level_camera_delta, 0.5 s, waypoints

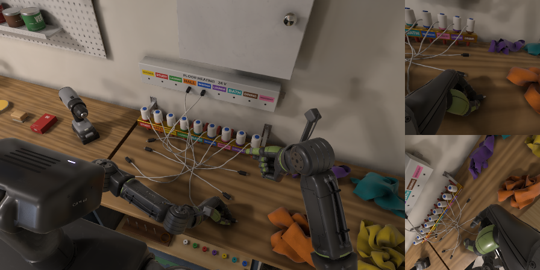R 147 565 474, -73 43 53, 60 78 19, 15, tips 15 25 124, 15 69 125, 6 43 74, -10 40 66, -22 40 60. L 100 859 435, 69 71 -15, -20 -1 -98, 3, tips 15 -34 125, 16 -59 126, 7 -44 74, -10 -40 66, -21 -39 59. Base. Camera 875, 1 72 70, 100 -1 0

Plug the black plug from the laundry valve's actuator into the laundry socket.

R500500500500500500501t500500500i500500500m500500500r500500500l500500500 L500500500500500500497t504471487i506528486m500500495r500500495l501499496 B500500500
